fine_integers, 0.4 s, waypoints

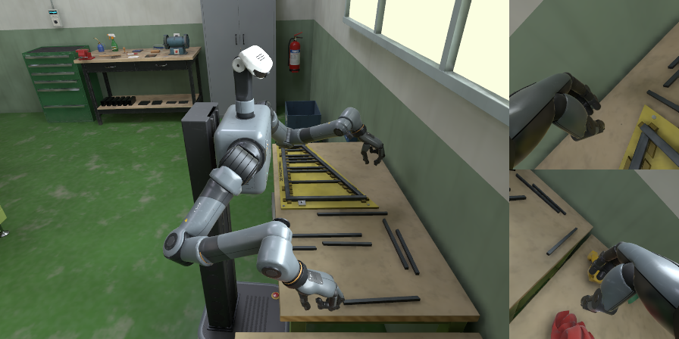R 300 -518 177, 5 1 -100, 98 18 5, 41, tips 17 18 124, 26 76 125, 6 76 125, -13 41 66. L 559 234 183, 5 -1 -100, -99 13 -5, 19, tips 17 -29 124, 25 -64 124, 6 -64 125, -13 -40 67. Base. Camera 231 -1091 909, -12 85 -51, 99 12 -4
29993,-51781,17686,19902,23895,675,4127,1661,1788,12378,2616,7571,12459,560,7559,12494,-1315,4061,6617,55917,23393,18255,-20483,23339,-612,1883,1666,-2882,12355,2505,-6388,12441,560,-6442,12479,-1310,-4017,6653,0,0,0

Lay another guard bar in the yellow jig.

30005,-51824,17654,19906,23903,685,4152,1649,1739,12303,2575,7635,12457,560,7563,12490,-1334,4059,6628,59491,9221,13237,-21349,22465,-689,1907,1672,-2862,12358,2465,-6370,12440,560,-6371,12474,-1339,-4097,6575,3,12,-4
